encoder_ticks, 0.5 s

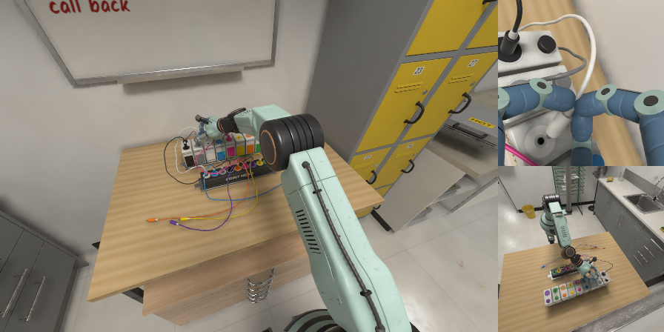R joints -2 49 62 77 33 -16, 799 163 162, 66 56 -50, 70 -70 14, 2, tips 0 -14 133, 2 2 133, -9 6 132. Torso joints 291. Base. Camera 49 184 646, 68 -23 -70, -32 -95 0
2025,2603,2758,2920,2425,1871,2,0,-14,133,2,2,133,-9,6,132,291,0,0,2048

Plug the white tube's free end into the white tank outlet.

2025,2608,2760,2933,2423,1859,0,0,-8,130,-4,-2,128,-5,3,129,291,0,0,2048
